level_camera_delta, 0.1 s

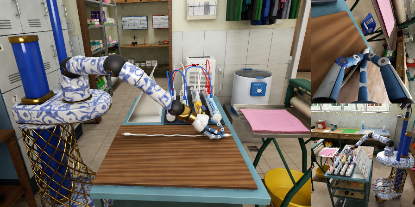R 286 517 881, 84 53 -8, 19 -42 -89, 3, tips 0 -9 147, 8 5 148, -8 6 148. Base. Camera 1345, -1 37 93, 100 4 0

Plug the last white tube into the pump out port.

R499497501500500501504t500494499i504502498m496501498 B500500500
